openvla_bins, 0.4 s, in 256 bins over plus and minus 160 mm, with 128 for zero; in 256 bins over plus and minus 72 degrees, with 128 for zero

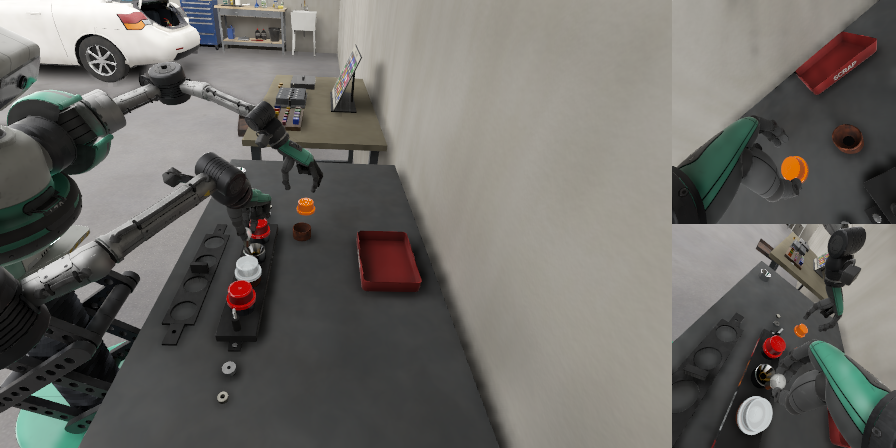R -199 16 753, -5 81 58, 13 -57 81, 16, tips 16 32 124, 24 65 125, 7 61 125, -10 43 56, -22 42 51. L -103 -110 984, -5 81 58, -100 -3 -5, 58, tips 15 -10 124, 24 -83 125, 6 -83 125, -10 -40 66, -22 -39 59. Base. Camera 596, 5 -81 -58

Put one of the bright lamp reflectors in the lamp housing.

127 133 159 128 128 128 1 129 129 127 128 127 127 127 127 127 128 128 128 128 128 128 135 134 158 128 128 128 154 128 128 128 128 128 128 128 128 128 128 128 128 128 128 128 128 128 128
